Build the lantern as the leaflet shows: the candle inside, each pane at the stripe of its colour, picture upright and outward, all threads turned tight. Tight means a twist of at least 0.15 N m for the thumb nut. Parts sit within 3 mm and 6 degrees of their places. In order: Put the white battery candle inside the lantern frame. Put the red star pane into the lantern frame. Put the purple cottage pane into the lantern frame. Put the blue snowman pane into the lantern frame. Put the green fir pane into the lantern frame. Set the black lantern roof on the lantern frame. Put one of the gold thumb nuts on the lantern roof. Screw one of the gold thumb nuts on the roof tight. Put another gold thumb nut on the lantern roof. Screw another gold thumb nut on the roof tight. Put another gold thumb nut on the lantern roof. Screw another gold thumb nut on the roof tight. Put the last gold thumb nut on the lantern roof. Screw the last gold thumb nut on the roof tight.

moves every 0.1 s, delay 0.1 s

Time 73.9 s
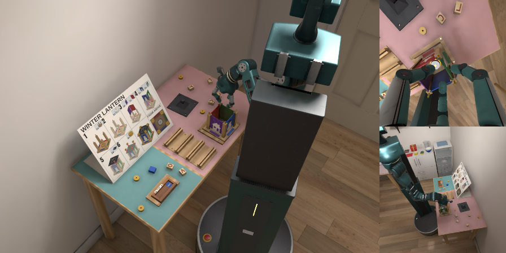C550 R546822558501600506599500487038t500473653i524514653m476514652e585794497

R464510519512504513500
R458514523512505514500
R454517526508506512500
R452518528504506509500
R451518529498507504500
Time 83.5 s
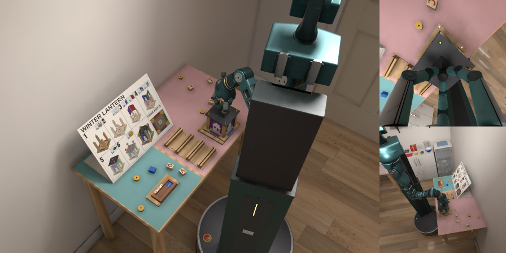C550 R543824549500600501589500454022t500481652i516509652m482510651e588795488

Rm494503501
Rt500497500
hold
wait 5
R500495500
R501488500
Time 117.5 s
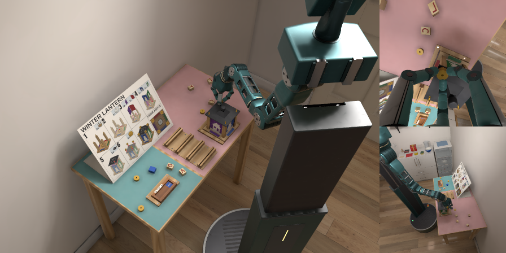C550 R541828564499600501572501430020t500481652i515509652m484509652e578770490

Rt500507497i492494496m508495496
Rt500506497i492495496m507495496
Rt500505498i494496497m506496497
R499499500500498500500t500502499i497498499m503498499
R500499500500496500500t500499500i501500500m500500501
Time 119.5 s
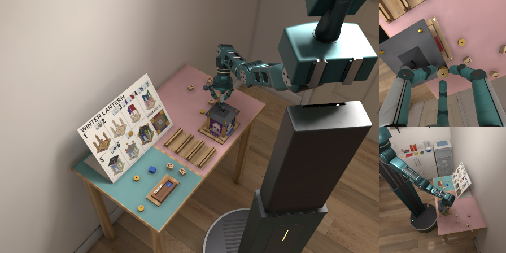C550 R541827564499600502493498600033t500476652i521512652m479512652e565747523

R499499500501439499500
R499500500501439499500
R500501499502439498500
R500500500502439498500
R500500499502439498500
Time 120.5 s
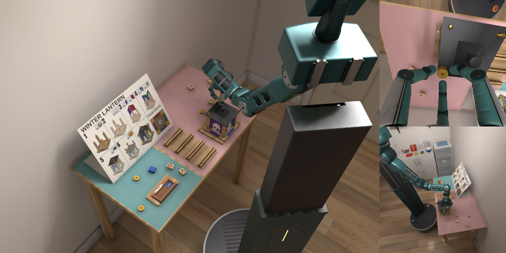C550 R541827564499600501420500440033t500476652i521512652m479512652e563763500

R500502499502439499500
R500502499501442500500
R500502500501445500500
R500502501502458500500
R500501501502478501500
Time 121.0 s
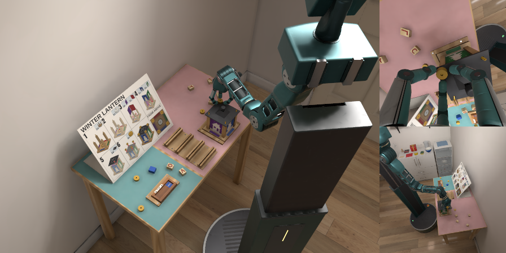C550 R541828564499600501501501400033t500476652i521512652m479512652e574770488

hold
hold
hold
R500500500499502500500t500505500i496498500m504498500
R500500500499503500500
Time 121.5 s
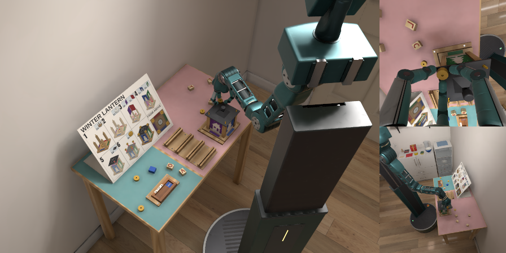C550 R541828564498600503520503402032t500476652i521512652m479512652e576771487

R499500500500504500500t500505500i496498500
R499500500500505500500t500503499i496498499m504498499
R500500500500510500500t500510496i487493494m512493494
R500500500500516500500t500516492i480489488m520489489
R500500500499525500500
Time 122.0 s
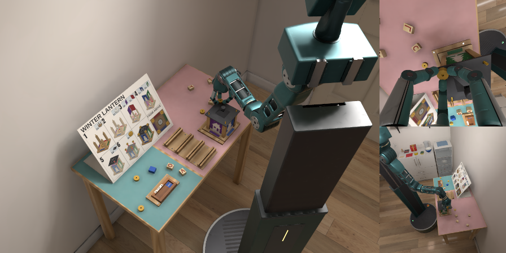C550 R541828564499600502508502400020t500481652i516509652m484509652e575771487

R500499500499535501500t500513494i485491491m516491491
R500499499499546501500t500512494i486492492m514492492
R500500499499554501500
R499500500499558501500t500511495i487492493
R499499500499558500500
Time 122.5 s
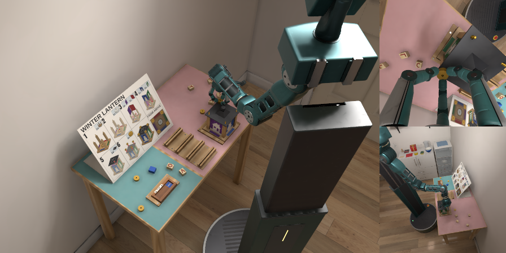C550 R541828564498600502438500421019t500482652i515509651m484509651e569767493

R499499500499558500500
R499499500499559501500
R500499500499559501500
R500499500499559501500
R500499500499558501500
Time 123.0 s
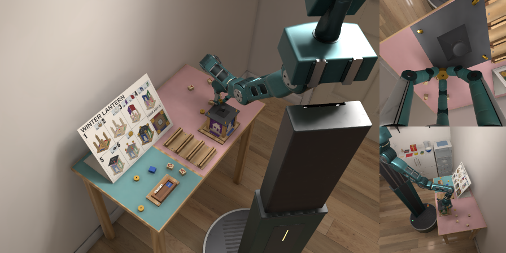C550 R541828564499600502401499513019t500482652i515509651m484509651e559756509

R501499501499558502500
R501499501499558502500
R501500500499559501500
R501500500499559501500
R501499500499559502500
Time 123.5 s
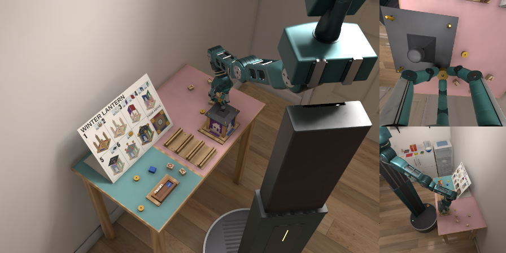C550 R541828564499600502460498592019t500482652i516509652m484509651e558742524

R501500500500558502500i487492493m513492493
R501500500500558502500
R500500500500558502500
R500500500500559502500t500510495i487492493
R500500500500559502500i487492493m513492493
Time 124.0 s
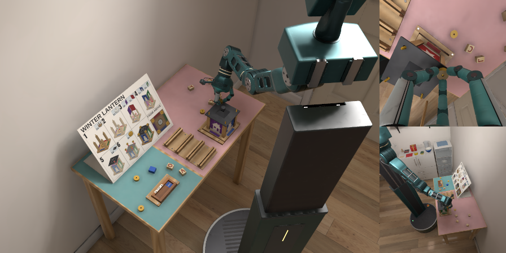C550 R541828564500600502558499581020t500482652i516509652m484509651e570753518

R501500500500558502500i488492493m512492493
R501500500500558502500i487492493m513492493
R500500499500559501500t500511495i487492492m513491492
R500500499500559501500
R500500499500558501500
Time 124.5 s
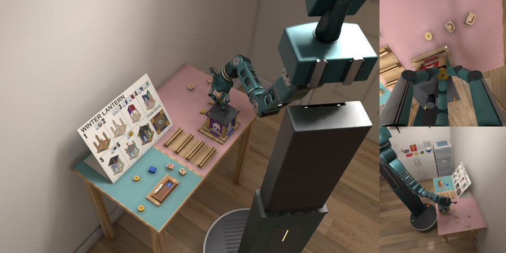C550 R541828564499600501600501491019t500482652i516509652m484509651e577766500

R500500499500556501500t500512495i485491492m514491492
R500500499500553501500t500513494i484490491m515490491
R499500500501537501500m516490491
R499499500501516500500i485490491m515490491
R500499500i485491491m515490491
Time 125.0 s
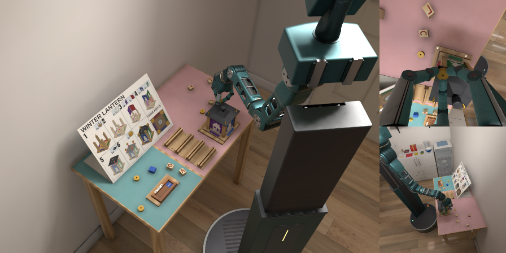C550 R541828564498600502563503422019t500482652i515509651m484509651e578771488

Rt500512494i486491492m514491492
Rt500510495i488492493m512492493
R501499500500498500500t500504498i495497497m505497497
R501499499500496500500t500499500i501500500m499500500
R500498500500488499500t500499500
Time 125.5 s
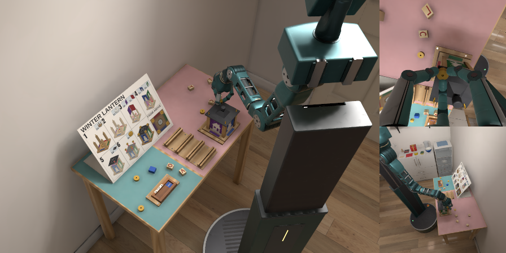C550 R541828565498600502562503422021t500481652i516509651m484509651e577771488

R500497500500477499500t500498500i501501500m499501500
R501497499500462499500t500498500i502501500m498501500
R501498499500449499500t500497500i502501500m498501500
R500499500500441499500
R499499501501439499500
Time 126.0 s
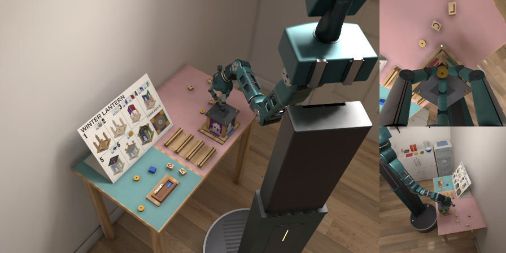C550 R541827564499600502596501471027t500478652i518511652m481511651e578769493

R499499501501439499500t500499500i502501500m499501500
R499500501500439499500t500499500
R500500500499439499500m498501501
R500499500500439499500t500499501i501501501
R500499500500439498500
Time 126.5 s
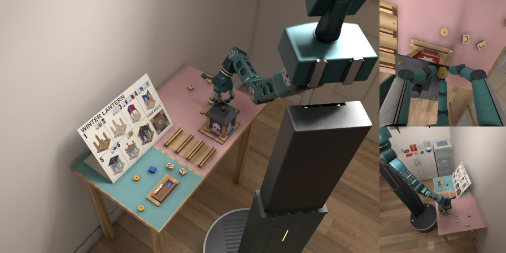C550 R541827564499600502571499570031t500476652i520512652m480512652e574759511

R499500500500439498500t500499500
R499500500500439498500
R500499499501440498500
R500499499501439498500
R500500499501439498500
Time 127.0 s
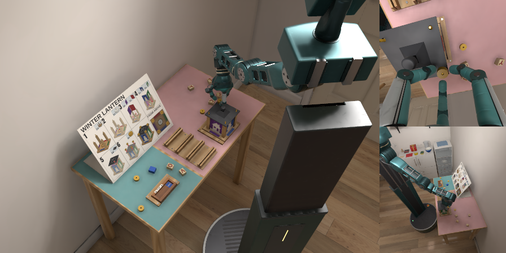C550 R541827564498600502473497596032t500475652i521512653m479512652e562745524

R499499500501439498500
R499500500501440498500
R499501500502439499500
R500501500502439499500
R501500499502439498500
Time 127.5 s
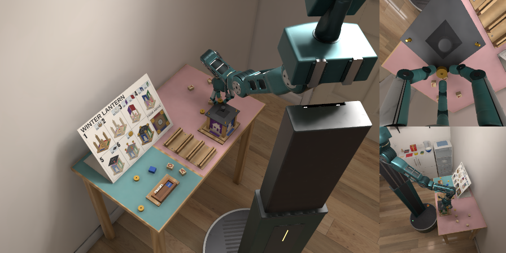C550 R541827564498600501402498522032t500475652i521512653m479512652e557751514

R500500500502439498500
R500501499502439499500
R501501500501439499500
R501502500501439499500
R500502500502439499500
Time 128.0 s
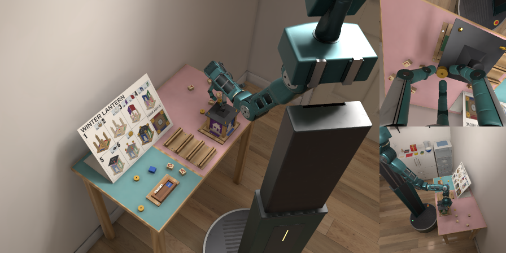C550 R541827564499600501435500424032t500475652i521512653m479512652e565765497

R500503499502441500500
R500502500501444500500
R500501501501458500500
R500501501502479501500
R500501500
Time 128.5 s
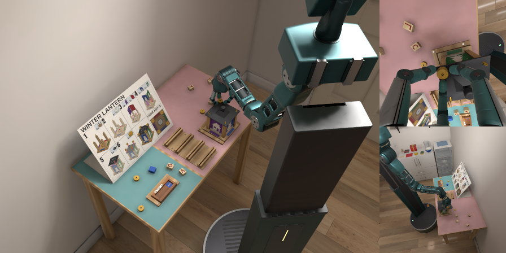C550 R541828564500600502518502402032t500475652i521512653m479512652e574770488

R500500500500500501500
hold
R500500500i499499500
Rt500504500i495497500m504498500
R500500499500502500500
R500500499500503500500t500504500m504498500
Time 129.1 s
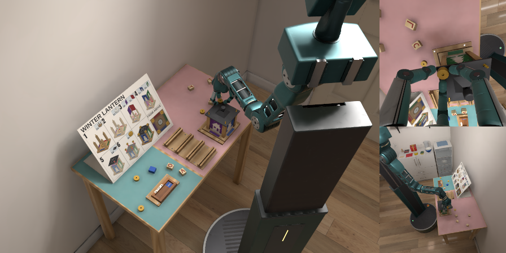C550 R541828564499600502520503402031t500476652i520512653m479512652e575771487

R500500500500504500500t500501500i498499499m502499499
R500500500500508500500t500507497i490494495m509495495
R500500500500513500500t500512495i484491491m515491492
R500499500499521500500t500507497i490494495m509495496
R500499500499531501500t500509496i488493493m511494494
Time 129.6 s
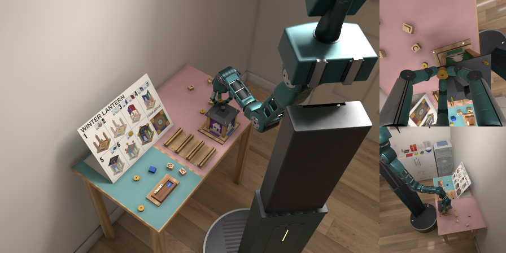C550 R541828564499600502508503400020t500480652i515509652m484509651e574771487

R499499500499542501500t500510495i486492492m513492493
R499500500499551501500t500511495i485491492m514492492
R499499500499557501500t500512494i483490490m516491491
R500499500500559501500t500514493i481489488m519489489
R500499500499558500500t500516492i479488487m521488487
